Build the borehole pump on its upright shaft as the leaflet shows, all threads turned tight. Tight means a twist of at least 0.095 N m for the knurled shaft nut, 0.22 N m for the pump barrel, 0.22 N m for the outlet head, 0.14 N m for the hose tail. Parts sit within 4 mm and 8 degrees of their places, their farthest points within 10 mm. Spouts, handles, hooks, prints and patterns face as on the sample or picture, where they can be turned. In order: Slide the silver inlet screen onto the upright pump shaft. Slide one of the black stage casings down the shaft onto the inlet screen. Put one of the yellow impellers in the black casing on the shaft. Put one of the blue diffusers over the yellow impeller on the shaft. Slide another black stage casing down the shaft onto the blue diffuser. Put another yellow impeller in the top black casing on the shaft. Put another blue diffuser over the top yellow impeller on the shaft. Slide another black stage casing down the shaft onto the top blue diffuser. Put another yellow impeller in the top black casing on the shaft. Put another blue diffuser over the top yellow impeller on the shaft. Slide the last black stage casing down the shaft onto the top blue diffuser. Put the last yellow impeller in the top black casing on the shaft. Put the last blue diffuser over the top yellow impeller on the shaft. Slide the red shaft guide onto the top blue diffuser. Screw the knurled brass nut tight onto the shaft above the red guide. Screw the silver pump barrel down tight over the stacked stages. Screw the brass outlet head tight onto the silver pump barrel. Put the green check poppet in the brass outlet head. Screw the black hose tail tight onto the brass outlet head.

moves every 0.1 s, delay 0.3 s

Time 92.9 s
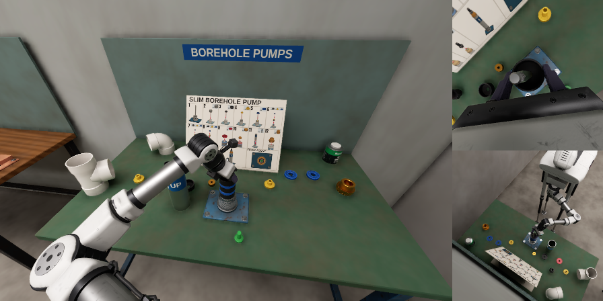C537 R504618368529587540580500440061e425596285 E505536

hold
hold
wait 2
R498498498
R495495493
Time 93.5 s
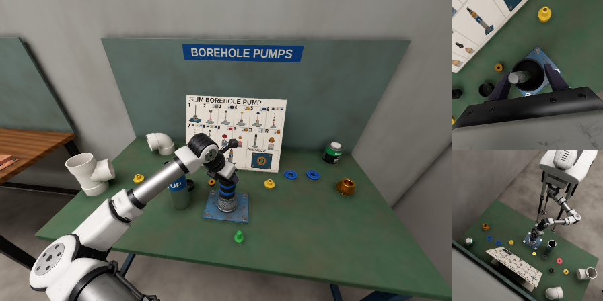C537 R504618368530587540580500440080e425596285 E505536

R489490487e494502487
R482484481e491499481
R476484487500497500462
R473489503500494500500
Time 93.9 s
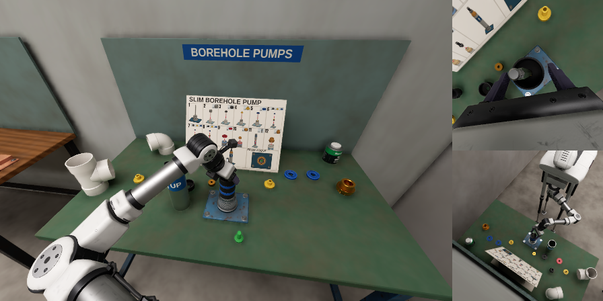C537 R501616365529587541580500441080e424596282 E505536

R471496520500491500500
R468500533500488500500
R465502540500486500500
R464502542500486500500
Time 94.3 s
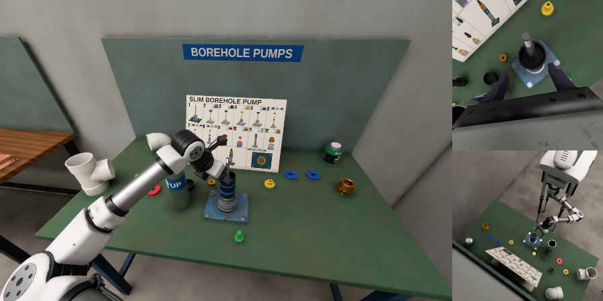C537 R492611364527586542584500445080e421594276 E505536

R464502542500486500500
R464502542501485500500
R463503540501485500500
R459504537501485501500
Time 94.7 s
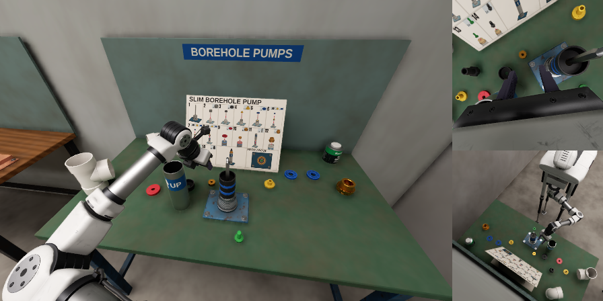C537 R474612383518587547594499466042e423591281 E505536

R456507532501484501500
R453510525500484500500
R449513516500484500500
R448516508501484500500
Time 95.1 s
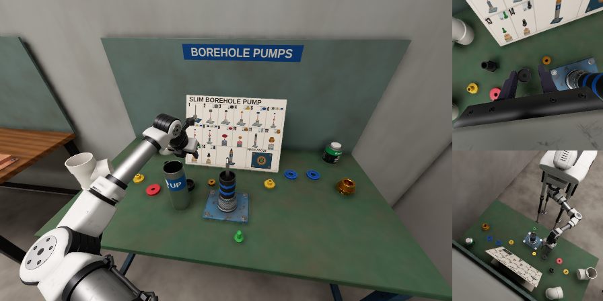C537 R459613397508587550599500485042e426589287 E505536

R447518502501485500500
R447518498500486501500
R448519496500486501500e497509491
R449519496500486500500e499511494
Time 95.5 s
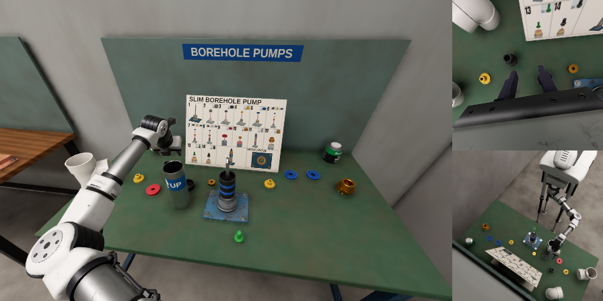C537 R437619402496587550600499508042e425590286 E505536

R448519496500485500500e499506495
R449520496500485500500e500504498
R452523500500486501500e504507504
R457529506501487501500e507507512
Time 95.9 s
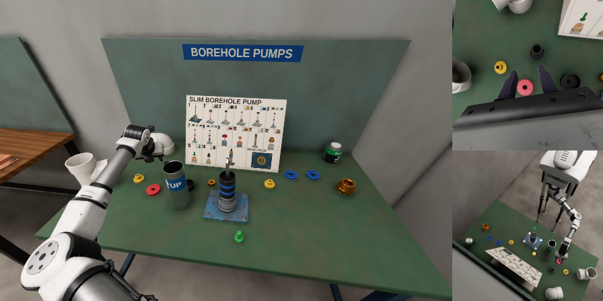C537 R414628400486587548596499529042e424594284 E505536

R465533511500489500500e512507519
R474534515500492500500
R484528514500494501500
R492519510500496501500
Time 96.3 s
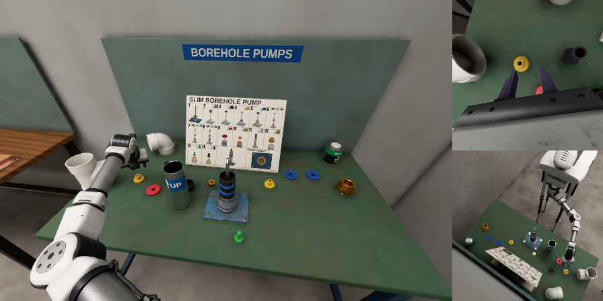C537 R394639401476587544588500548042e427596288 E505536

R497510507
hold
R500501501
hold
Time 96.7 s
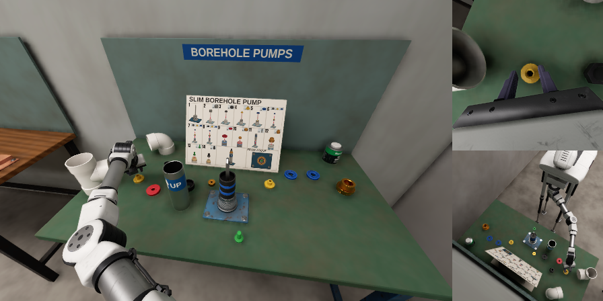C537 R387650406473587542584500555042e432598296 E505536

hold
R500500501
hold
hold
hold
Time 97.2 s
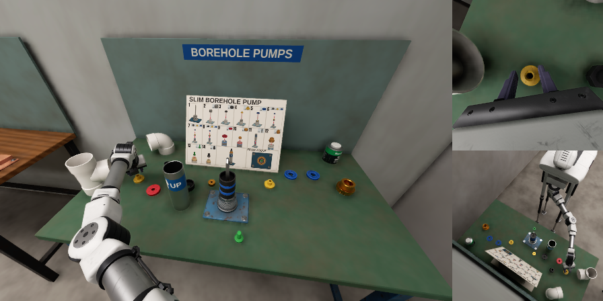C537 R387651406473587542584500555042e433598296 E505536

R501504499
R501509499
R501512499
R500511500
R500506500
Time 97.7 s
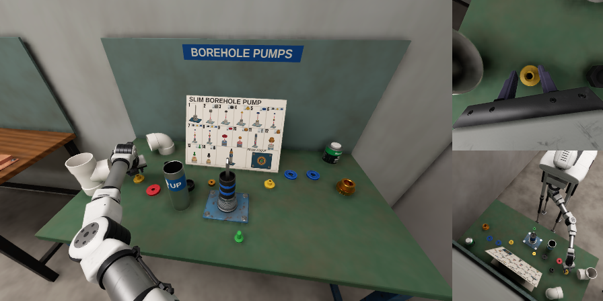C537 R388653406473587542584500555042e433599296 E505536

hold
hold
R500500500500500500471
hold
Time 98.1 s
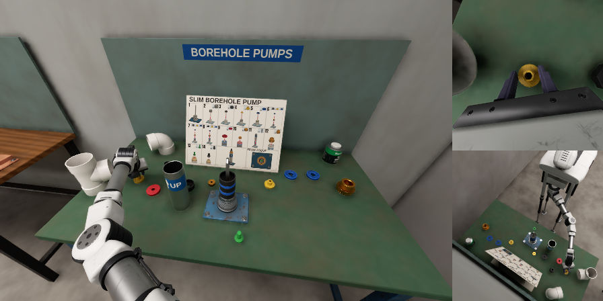C537 R388655406473587542584500555042e433601296 E505536

hold
hold
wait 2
R500499500
R500493500
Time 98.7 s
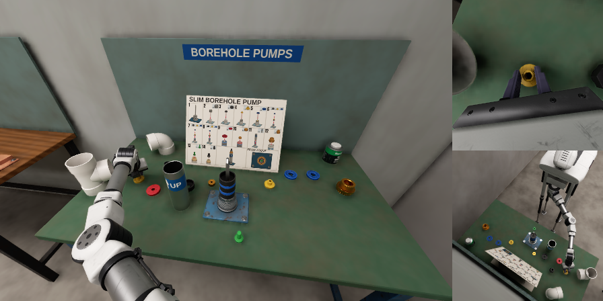C537 R388655406473587542584500555023e433601296 E505536

R502486500
R511476499501502500500
R522470497500505500500
R534469496500509500500
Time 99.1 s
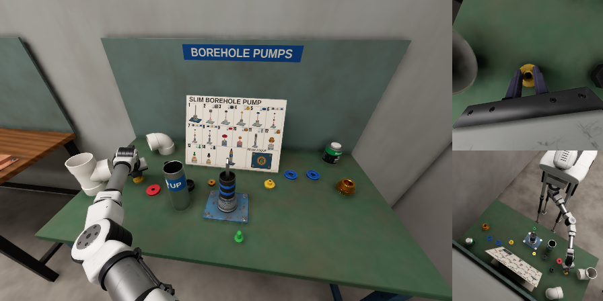C537 R388653406473587542584500555023e433599296 E505536

R543471496500512500500
R547472496500513500500
R548472496499513499500
R549472496499512499500
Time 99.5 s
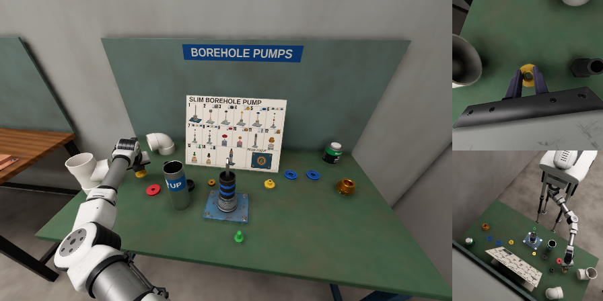C537 R399641405476586545589500546023e428596289 E505536

R549472495500512500500
R548472494500513500500
R547471493499513499500
R547471491499513499500
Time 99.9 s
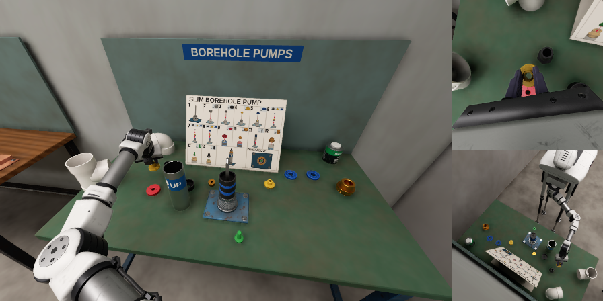C537 R420629404485586548596500529023e426593286 E505536

R547471488500513500500
R546472484500513500500
R544471481500513500500e499494499
R543472478500513499500e499493499
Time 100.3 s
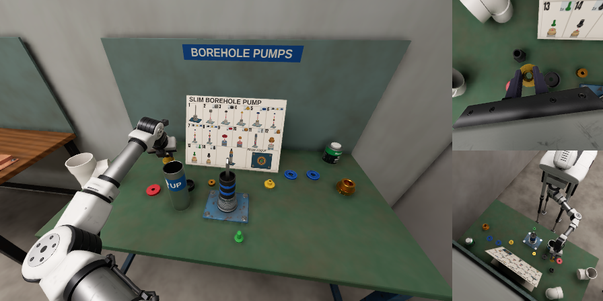C537 R443614399496586550600500508023e425588286 E505536

R542472476500513499500e499491499
R541472475499512500500
R540472474499512500500
R541472474500513500500
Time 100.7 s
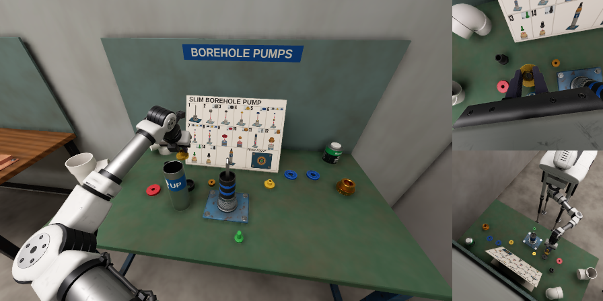C537 R462602390506586550599500489023e424585285 E505536

R541472475500513500500
R543475475500512499500
R544479475499512499500
R543488478499510500500
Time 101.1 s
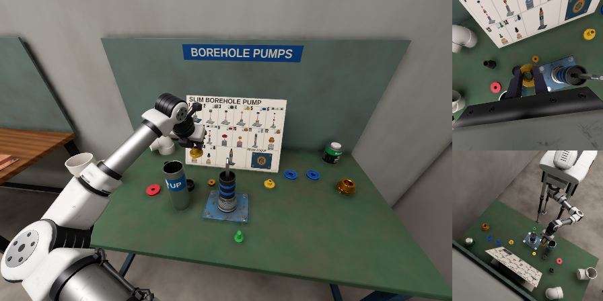C537 R480590380514586548596501471023e424579285 E505536

R540497483500507500500
R530502489500505500500
R518503493500503499500
R508502497
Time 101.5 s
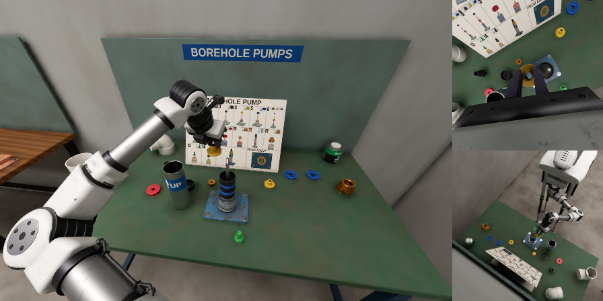C537 R498584370521586546590501457023e427575290 E505536

hold
hold
R500504501
R501507501
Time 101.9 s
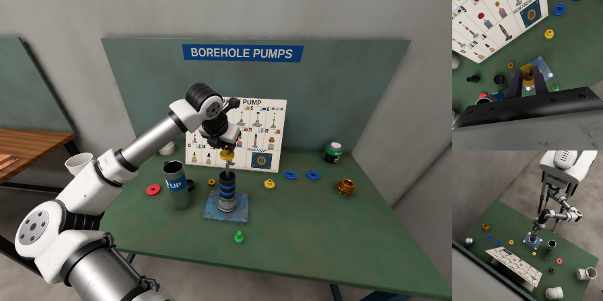C537 R503585369523586545589500455023e428575291 E505536

R500510500
R500511500
R500511500
R500511500
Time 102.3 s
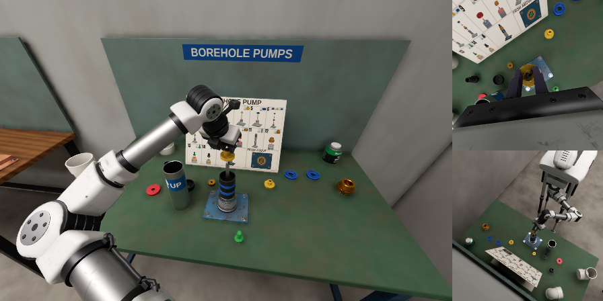C537 R503588369523586545589500455023e427576291 E505536

R500511500
R500511500
R500510500e500508501
R500509500e499507501
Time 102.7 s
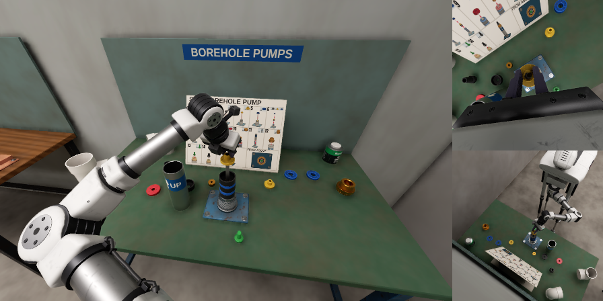C537 R503592369523586545589500455023e427579290 E505536

Re499504501
hold
hold
R500505500
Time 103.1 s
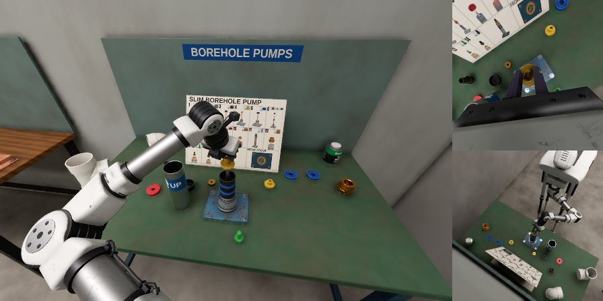C537 R503596369523586545589500455023e427582290 E505536

R500510500
R500518500
R500524500
R500527500
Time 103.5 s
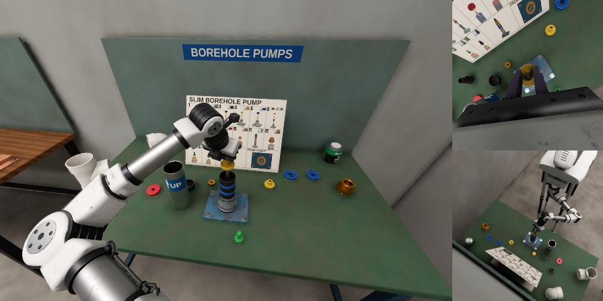C537 R503597369523586545589500455023e426583290 E505536

R500527500
R500522500
R500515500
R499510500
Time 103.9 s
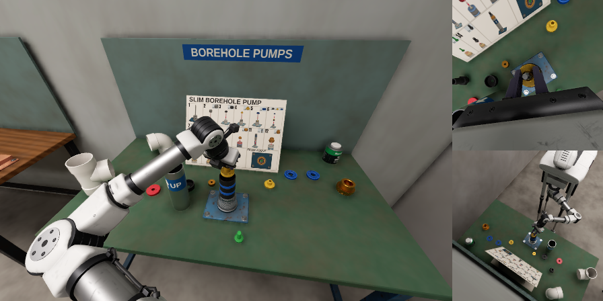C537 R503608369523586545589500455023e426590287 E505536

R499507500
R500504500
hold
hold
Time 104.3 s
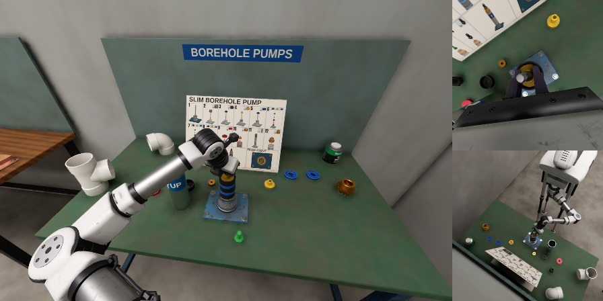C537 R503614369523586545589500455023e426593286 E505536

R500502500499500501518
hold
hold
R500502500500500500500
hold
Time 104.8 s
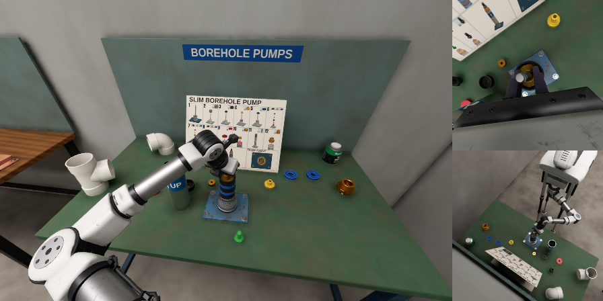C537 R503614369523586545589500455023e426592287 E505536

hold
R499498498
R496495493
R493490485
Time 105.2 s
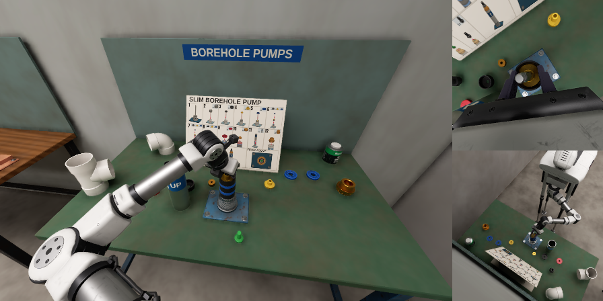C537 R503615369523586545589500455041e426593286 E505536

R491483475
R500481473500499500540
R518482478500498500540
R536487487500498500540
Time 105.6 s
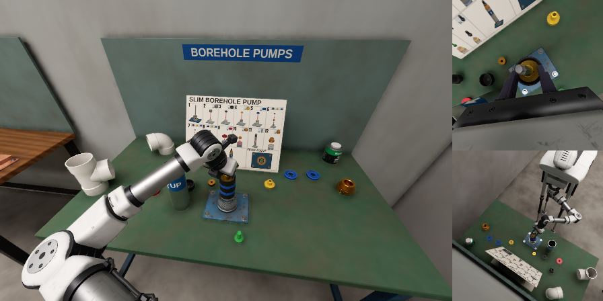C537 R501611364523586545589500455041e423591281 E505536

R547493497499497500540
R549502508499496500532e528487546
R546512519500496500500
R542519526501497500500
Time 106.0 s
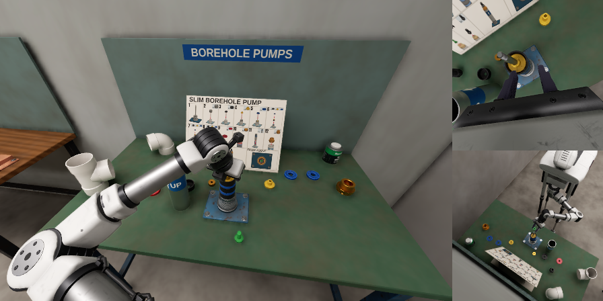C537 R511605356521586546591500457057e427584290 E505536

R540521529501497500500
R539521530500497500500
R539521530500497499500
R539522530500497499500
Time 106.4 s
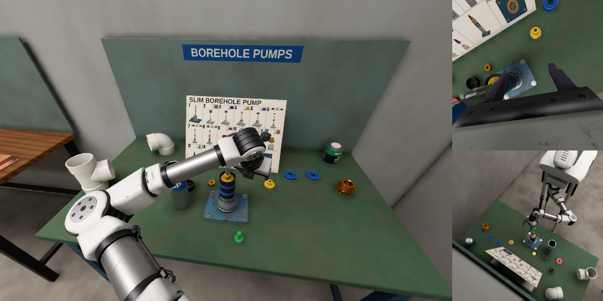C537 R533612367518587547593501463082e440583308 E505536

R539522530501497500500
R539522530501497500500
R538522531501496500500
R538522531500496500500
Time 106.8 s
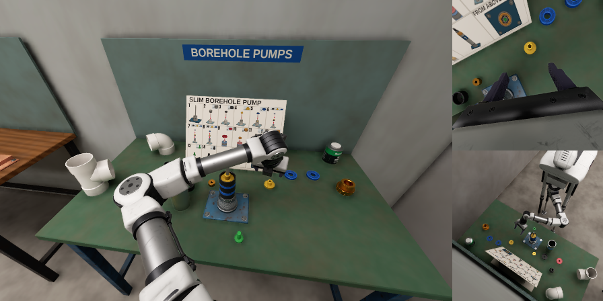C537 R547620378516587547594500467082e457584321 E505536

R538522531500497499500
R538523530501497499500
R537523531501497500500
R534526531500497500500
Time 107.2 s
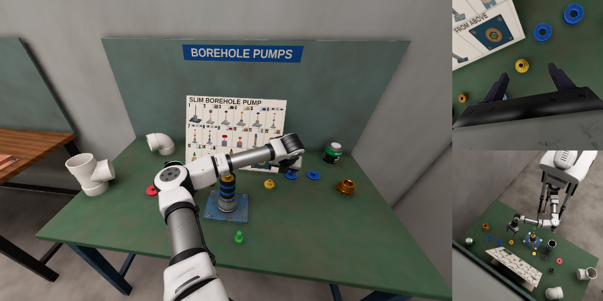C537 R564629392513587548596500472082e476587330 E505536

R530531532500497500500
R523534531501498499500
R516535529501498499500
R508530524
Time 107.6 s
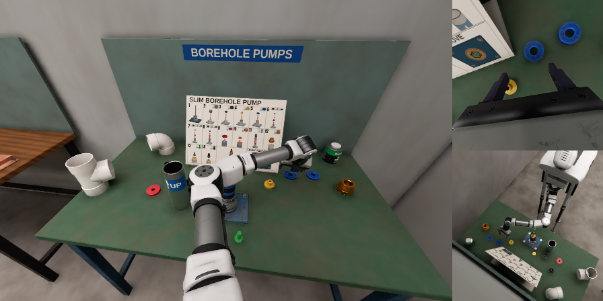C537 R579640405511587548597500477082e496591335 E505536

R503521516
R500512508
R500505504
hold
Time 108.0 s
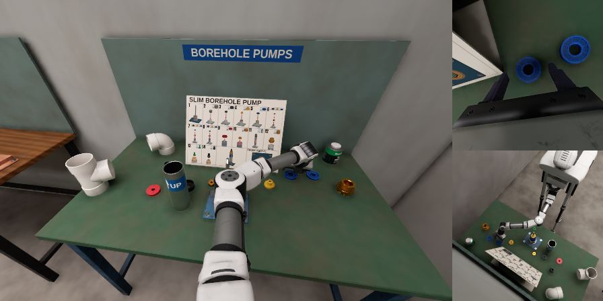C537 R586654417510587549598500480082e507596334 E505536

hold
hold
hold
hold
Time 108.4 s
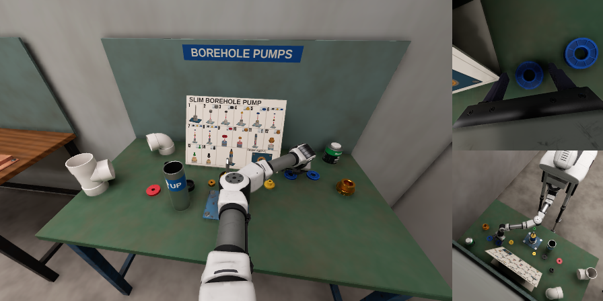C537 R586655418511586549598500479082e508597334 E505536

hold
R500505501
R499510501500499501500
R499512500
R500511500500500500500
hold
R500502501
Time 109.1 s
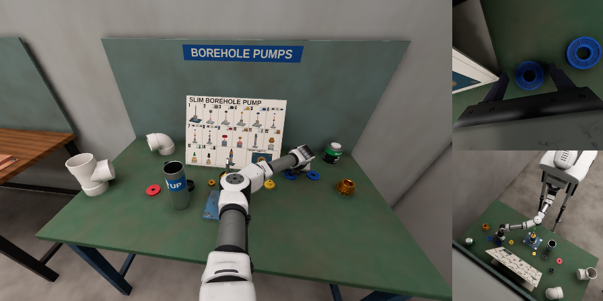C537 R586658418510587549598500480082e509598334 E505536

hold
R500500500500500500471
hold
hold
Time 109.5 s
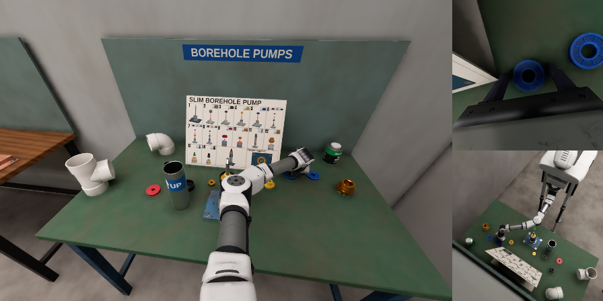C537 R586661418510587549598500480082e509599334 E505536

hold
hold
hold
R499497498
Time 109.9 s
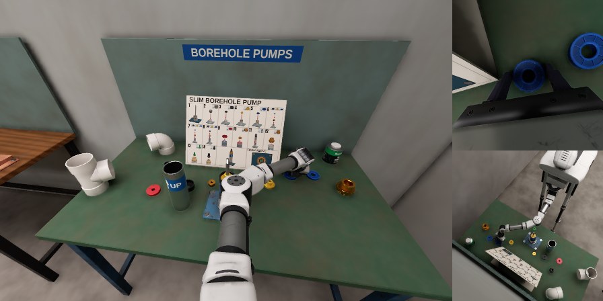C537 R586661418510587549598500480062e509599334 E505536

R498492495
R497483490
R497473482
R491465478
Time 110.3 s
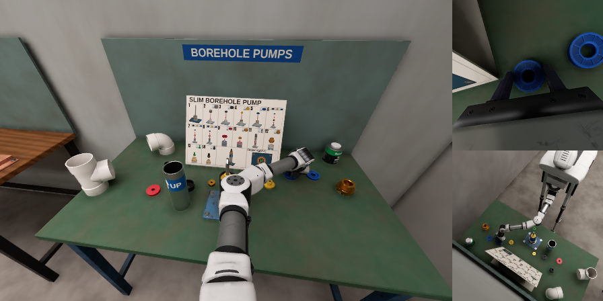C537 R585658416510587549598500480061e508599334 E505536

R484461477
R477460479500499500500
R471461482
R468462484499499500500
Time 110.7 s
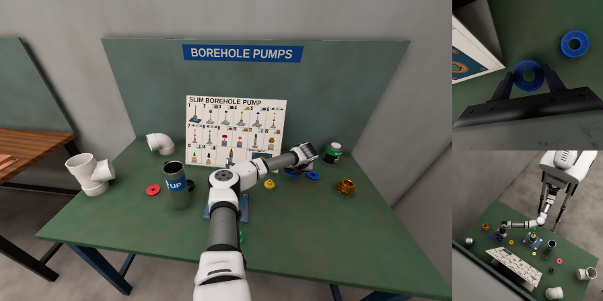C537 R580643407510586550598500480061e497593334 E505536

R467462486499498500500
R466462486
R466463485
R465464484499499501500
